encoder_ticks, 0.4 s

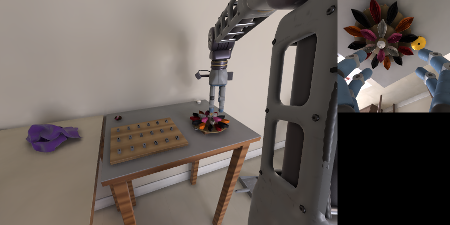R joints 22 14 94 -5 73 15, 772 -212 99, -5 -8 -100, 81 -58 1, 87, tips 18 -54 147, 18 49 147, -18 49 146, -18 -49 147. Torso joints 125. Base. Head -19 28. Camera 327 160 344, 83 -29 -47, -33 -94 0
2300,2206,3118,1987,2879,2221,87,18,-54,147,18,49,147,-18,49,146,-18,-49,147,125,0,0,2048,1830,2367

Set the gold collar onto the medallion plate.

2332,2268,3032,2027,2876,1636,58,18,-41,143,18,31,131,-18,35,135,-18,-31,131,125,0,0,2048,1831,2367
